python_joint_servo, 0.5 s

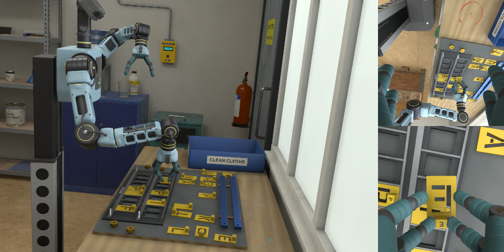R joints 7 30 1 96 45 -102 4, 431 -327 83, 0 24 -97, 100 1 0, 30, tips 19 -23 131, 19 23 131, -19 14 129, -19 -13 129. L joints 149 66 -114 132 -44 80 64, 302 140 444, -1 -34 -94, 100 0 -1, 112, tips 19 66 131, 19 -66 131, -19 -66 131, -19 66 131. Torso joints 845. Base. Camera 330 -1806 652, 12 97 -23, 99 -10 7
right.servo_j([0.123, 0.527, 0.026, 1.683, 0.777, -1.786, 0.074])
right.gripper.move(0.030)
right.move_thumb(0.019, -0.023, 0.131)
right.move_index(0.019, 0.023, 0.131)
right.move_middle(-0.019, 0.014, 0.129)
right.move_ring(-0.019, -0.013, 0.129)
left.servo_j([2.603, 1.146, -1.991, 2.310, -0.761, 1.393, 1.113])
left.gripper.move(0.112)
left.move_thumb(0.019, 0.066, 0.131)
left.move_index(0.019, -0.066, 0.131)
left.move_middle(-0.019, -0.066, 0.131)
left.move_ring(-0.019, 0.066, 0.131)
torso.move(0.845)
base.move(0.000, 0.000, 0.000)

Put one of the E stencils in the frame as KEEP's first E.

right.servo_j([0.191, 0.730, -0.417, 1.860, 0.966, -1.809, -0.473])
right.move_index(0.019, 0.024, 0.131)
right.move_middle(-0.019, 0.002, 0.124)
right.move_ring(-0.019, -0.001, 0.124)
left.servo_j([2.604, 1.146, -1.991, 2.309, -0.760, 1.394, 1.113])
